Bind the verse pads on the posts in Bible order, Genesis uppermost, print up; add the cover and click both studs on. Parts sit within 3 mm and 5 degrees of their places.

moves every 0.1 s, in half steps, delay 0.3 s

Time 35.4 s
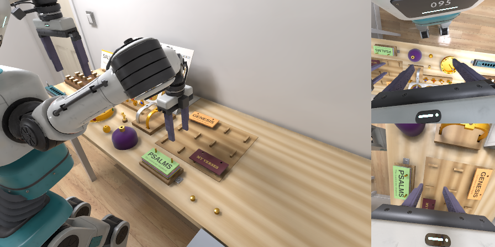C537 R491630410499600498563502578066e482535342 L397574427500600500409500542128e327521452

R555506588
R552504582503496497500
R546504574
R532502554501498499500
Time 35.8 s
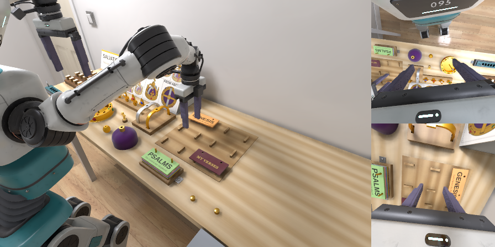C537 R503631429499600498561503579066e483538363 L397574427500600500409500542128e327521452

R521502533
R512500516
hold
hold
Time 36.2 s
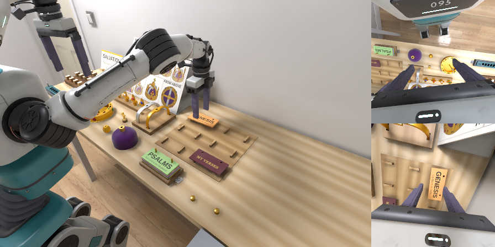C537 R510632441499600498560502580066e481544377 L397574427500600500409500542128e327521452

hold
hold
R501510499501500499500
R501520499
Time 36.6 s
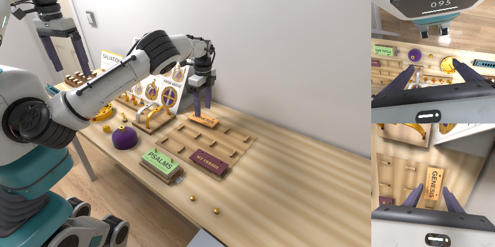C537 R511632442499600499560502580066e481544377 L397574427500600500409500542128e327521452

R501530499503500500500
R500534500
R499530499
R500522500
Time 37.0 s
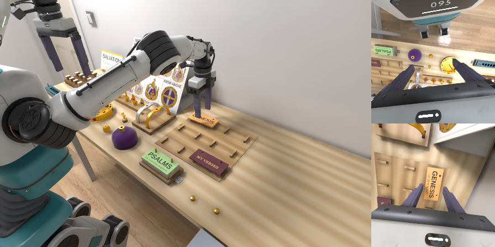C537 R511635442500600499560500580066e482545377 L397574427500600500409500542128e327521452

R500514500
R500508500500500500487
R500504500
hold
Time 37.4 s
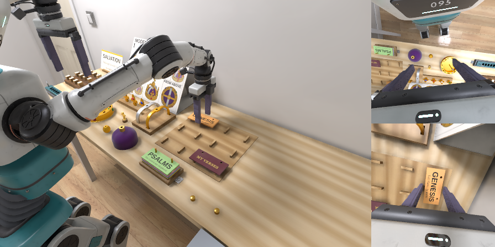C537 R511641442500600500560500580066e483547377 L397574427500600500409500542128e327521452

hold
hold
R500502500
hold
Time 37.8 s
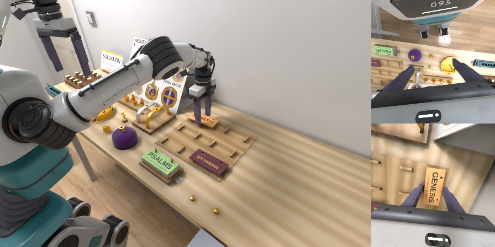C537 R511641442500600500560500580057e483548377 L397574427500600500409500542128e327521452

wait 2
R500488500
R499470499
R494446489
R484432472
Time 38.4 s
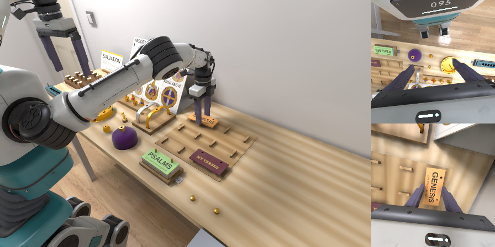C537 R511640442500600500560500580057e483547377 L397574427500600500409500542128e327521452

R466448445500502500500
R449474422
R443492411499502501500
R443500408499504501500e498482407
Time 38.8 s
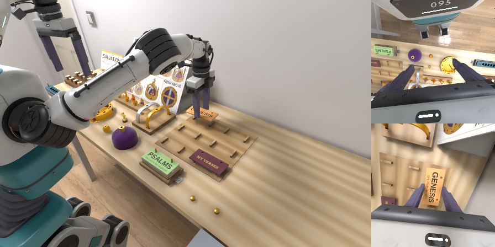C537 R507629435501600501560499580057e483539367 L397574427500600500409500542128e327521452

R443502408e495490407
R443500408497504500500
R442502407
R442502407
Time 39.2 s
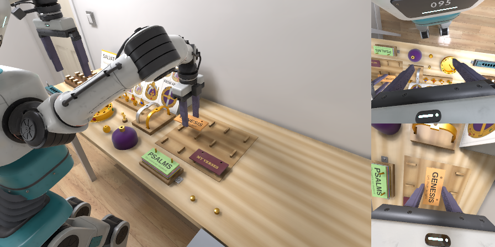C537 R493628413501600501562498579057e483535345 L397574427500600500409500542128e327521452

R442502409497504503500e477510409
R443502408e463494418
R446502413e451478426
R452502422497504500500
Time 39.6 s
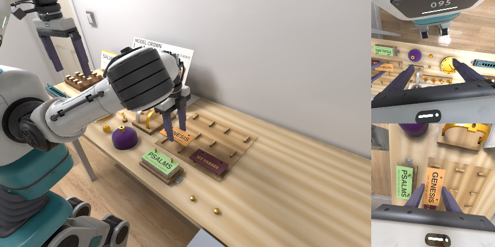C537 R482628396500600501563499577057e479538323 L397574427500600500409500542128e327521452

R465500441
R478500464
R491500483
hold
